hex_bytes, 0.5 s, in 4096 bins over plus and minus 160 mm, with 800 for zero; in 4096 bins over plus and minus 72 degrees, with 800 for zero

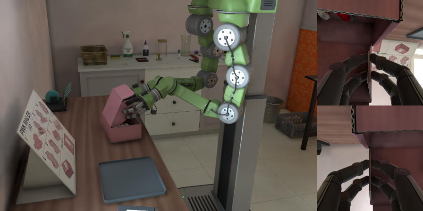R -207 546 1460, -90 29 -34, 35 -2 -94, 0, tips 18 -6 144, 18 6 145, -18 6 146, -18 -6 147. L -142 538 1287, -82 41 -40, 45 2 -89, 0, tips 19 4 146, 18 -8 146, -18 -5 145, -18 7 145. Base. Camera 1475, 1 36 93, 100 -2 0

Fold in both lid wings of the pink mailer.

8C77BF7D27C36F97DEFFA8008008008008008008008008008008087F49798717E183E604835FFF800800800800800800800800800800800800800800800
